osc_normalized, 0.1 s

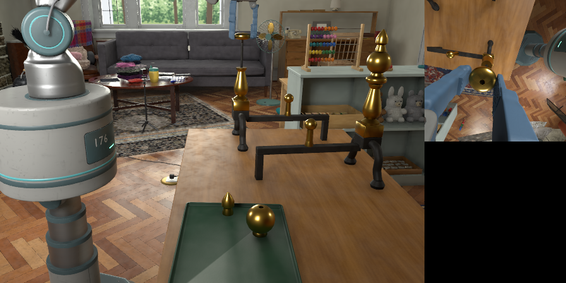R 474 299 349, -6 -1 -100, -97 -22 6, 47. Base. Camera 765 -894 439, -28 90 -34, 96 29 0

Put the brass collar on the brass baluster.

[0.000, 0.000, 0.000, 0.000, 0.000, 0.000, 0.17, 0.000, 0.000, 0.000]
